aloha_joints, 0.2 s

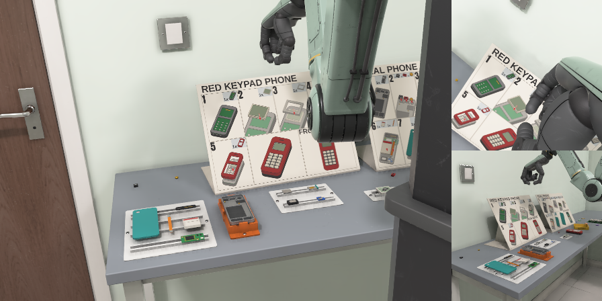R joints 34 18 125 19 -109 -10, 536 -207 1132, 2 9 -100, 98 -19 0, 6, tips 22 38 129, 24 75 131, 8 52 89, -13 48 80. Torso joints 772. Base. Camera -328 462 1350, 80 -48 -37, -53 -84 -6
[0.600, 0.307, 2.186, 0.332, -1.894, -0.172, 0.05, 0.022, 0.038, 0.129, 0.024, 0.075, 0.131, 0.008, 0.052, 0.089, -0.013, 0.048, 0.080, 0.772, 0.000, 0.000, 0.000]

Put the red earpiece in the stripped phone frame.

[0.665, 0.197, 2.224, 0.354, -1.834, -0.194, 0.05, 0.023, 0.038, 0.129, 0.024, 0.075, 0.131, 0.008, 0.052, 0.089, -0.013, 0.048, 0.080, 0.772, 0.000, 0.000, 0.000]
